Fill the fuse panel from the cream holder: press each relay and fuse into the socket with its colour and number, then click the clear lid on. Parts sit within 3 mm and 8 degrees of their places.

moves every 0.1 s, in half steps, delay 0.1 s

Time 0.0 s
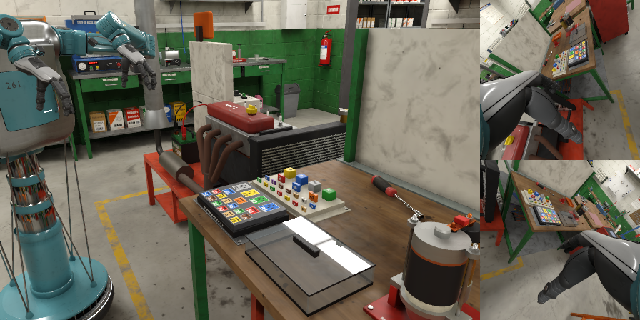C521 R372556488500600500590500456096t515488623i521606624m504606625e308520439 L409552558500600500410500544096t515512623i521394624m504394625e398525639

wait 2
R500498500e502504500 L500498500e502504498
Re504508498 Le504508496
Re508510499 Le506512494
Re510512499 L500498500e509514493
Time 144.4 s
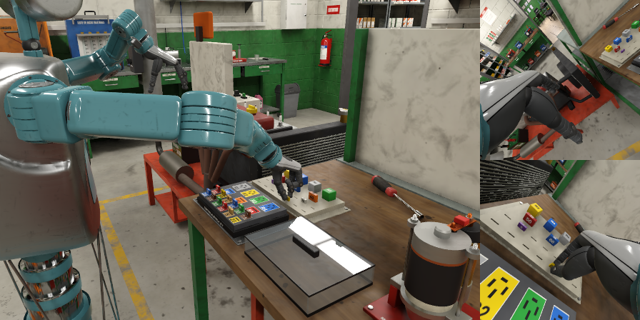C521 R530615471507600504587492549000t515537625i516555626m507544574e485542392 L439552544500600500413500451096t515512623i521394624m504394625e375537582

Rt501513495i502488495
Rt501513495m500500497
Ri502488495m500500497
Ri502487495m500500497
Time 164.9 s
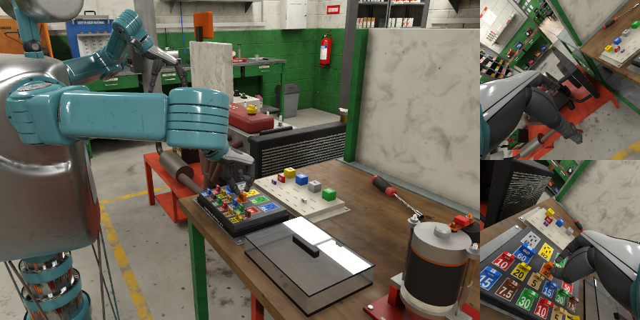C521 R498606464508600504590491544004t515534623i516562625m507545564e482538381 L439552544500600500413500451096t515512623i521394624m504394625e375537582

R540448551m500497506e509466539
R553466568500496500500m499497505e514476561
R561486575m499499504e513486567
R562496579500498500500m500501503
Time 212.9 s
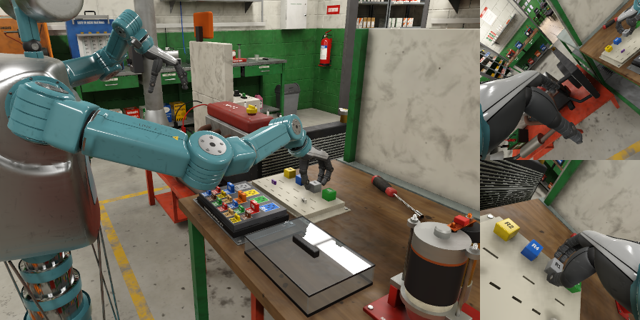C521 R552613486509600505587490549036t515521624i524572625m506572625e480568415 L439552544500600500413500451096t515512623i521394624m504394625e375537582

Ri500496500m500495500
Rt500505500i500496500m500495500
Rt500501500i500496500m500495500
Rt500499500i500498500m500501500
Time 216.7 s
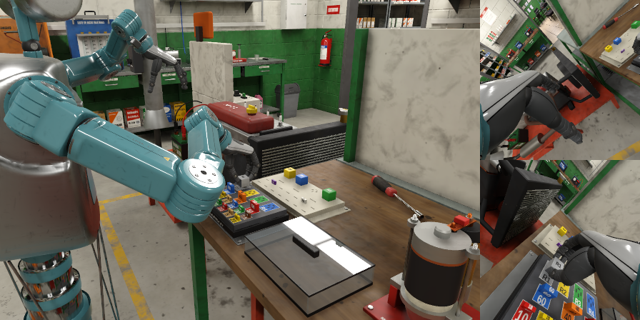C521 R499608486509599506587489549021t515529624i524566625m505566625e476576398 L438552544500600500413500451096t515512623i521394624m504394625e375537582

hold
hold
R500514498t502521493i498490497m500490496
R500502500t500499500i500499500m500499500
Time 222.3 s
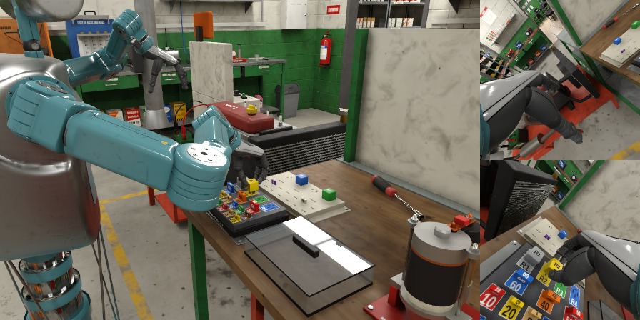C521 R505606475509599505587490549022t515527624i524565625m505564625e480564387 L439552544500600500413500451096t515512623i521394624m504394625e375537582

R500518500
R500518500
hold
hold
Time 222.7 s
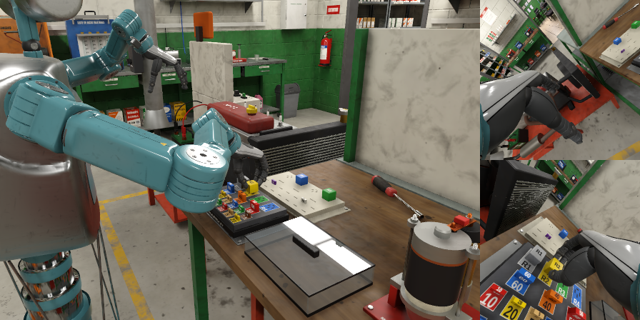C521 R505607475509599505587489549022t515528624i524564625m505564625e479565387 L439552544500600500413500451096t515512623i521394624m504394625e375537582

Rt503537484i497481493m500481492
R502514498t503539482i497480492m500480491
R502520498
R500526496
R498532494t504539482
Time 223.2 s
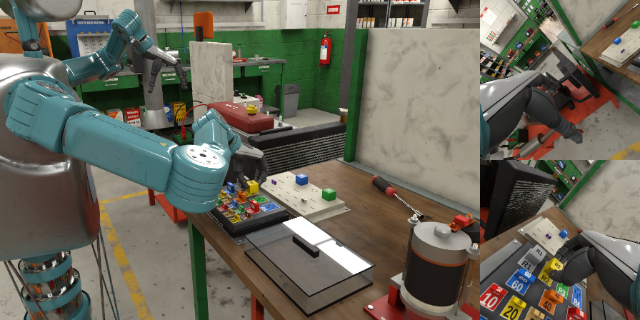C521 R505608475509599505587489549021t514528624i523564625m506564625e479565387 L438552544500600500413500451096t515512623i521394624m504394625e375537582

R500536494t506539482
hold
hold
R500514498t504530488i499484495m500484493
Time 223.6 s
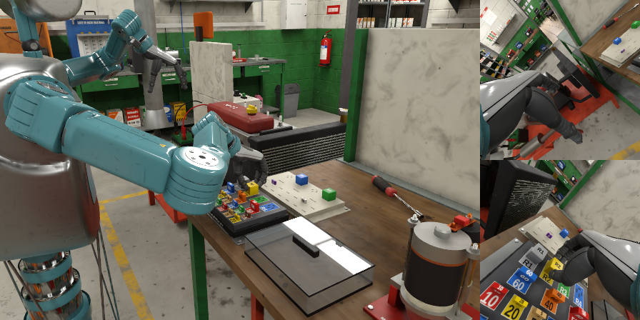C521 R505609475510599506587489549021t515528624i523565625m506564625e479566386 L438552544500600500413500451096t515512623i521394624m504394625e375537582

R500502500t501511497i500495498m500494498
R500500500t500499500i499500500m499500500e498506502
R498500500t499499500i499501500m499501500
R498498500t500499500i499502500m500502500
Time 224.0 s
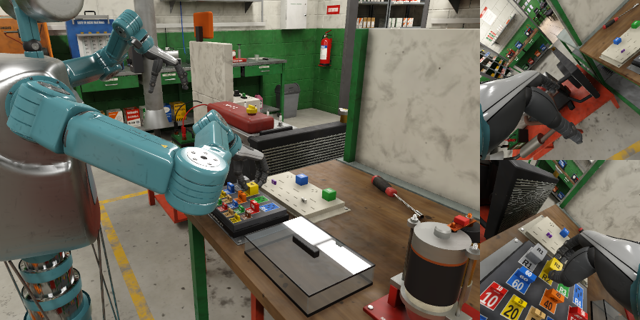C521 R505608475508600505587490549025t515526624i523566625m506566626e479566387 L439552544500600500413500451096t515512623i521394624m504394625e375537582

R500492500t500498500i500502500m500502500
R504470500t500495500i500505500m500505500
R512448499i501505500m500505499
R542444499t500497500i501503500m500503499
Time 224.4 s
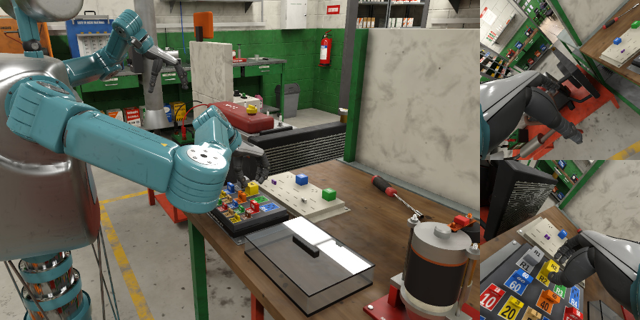C521 R506604475509600505587490549032t515523624i523570625m506570626e479565387 L439552544500600500413500451096t515512623i521394624m504394625e375537582

R572454497
R592472497
R601488495
R603498496
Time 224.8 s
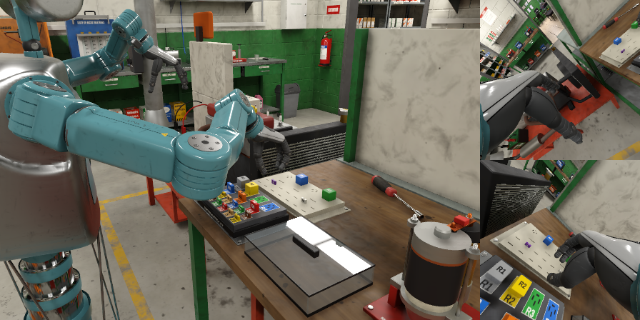C521 R522596474508600505587491549036t515521624i524572625m506572625e481559388 L439552544500600500413500451096t515512623i521394624m504394625e375537582

R603500496t500501500
R603502496
R603506496
R595526495
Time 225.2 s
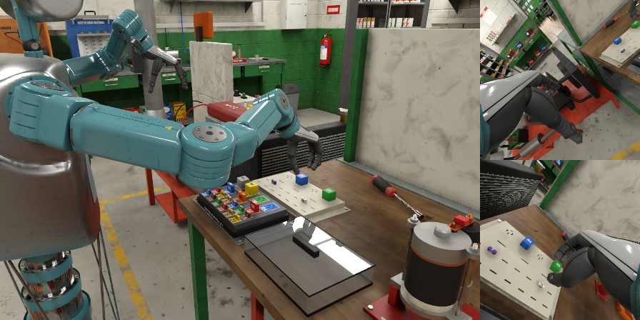C521 R544596473508600505587491549035t515522624i524572625m506572625e483557394 L439552544500600500413500451096t515512623i521394624m504394625e375537582

R581548496
R554564498
R526568500
R508556499
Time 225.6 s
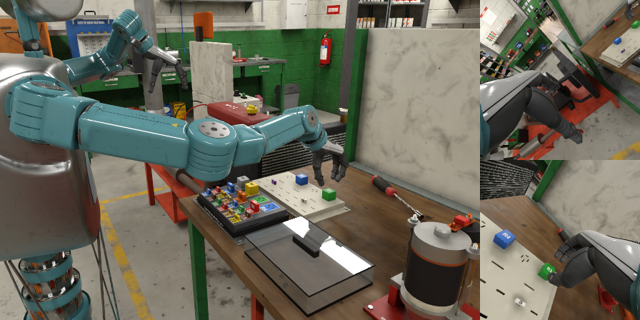C521 R558604473508600505587491549035t515522624i524572625m506572625e484558405 L439552544500600500413500451096t515512623i521394624m504394625e375537582

R502538498
R500518500
hold
hold
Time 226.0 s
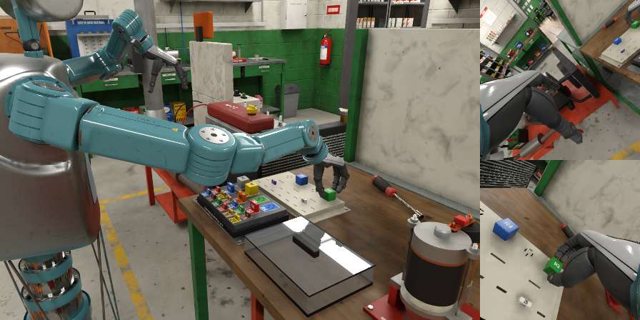C521 R559613472509600505587490549035t515522624i524572625m506572625e483562407 L439552544500600500413500451096t515512623i521394624m504394625e375537582

hold
Rt500502500i500497500m501498500
Rt500504500i500495500m501496500
hold
Rt500503500i500495500m500496500
Rt500503500i500495500m500496500
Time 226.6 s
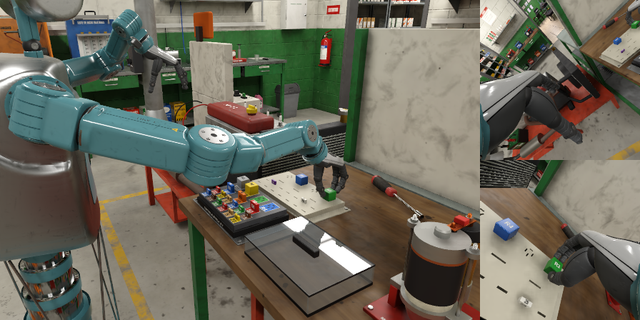C521 R559613472509600505587490549029t515525624i524569625m507569625e483562407 L439552544500600500413500451096t515512623i521394624m504394625e375537582

Rt500498500i500498500m500496500
Rt501504499i500497499m500499499
Rt502517496i499492498m499494498
Rt503529491i498487496m499489496
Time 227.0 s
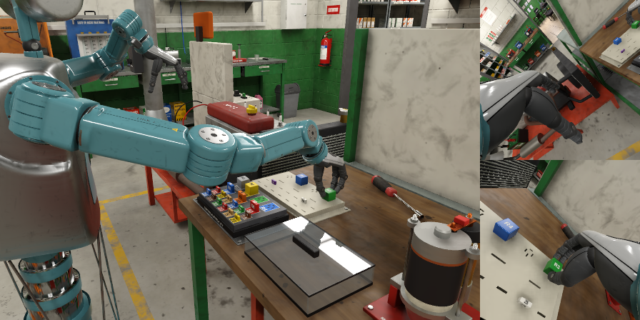C521 R559613472509599505587490549026t515525624i524565625m507566625e483562407 L439552544500600500413500451096t515512623i521394624m504394625e375537582

Rt503531489i498485495m499487495
Rt503530488i498483494m499485494
R500494500t503530488i498482494
R500486500
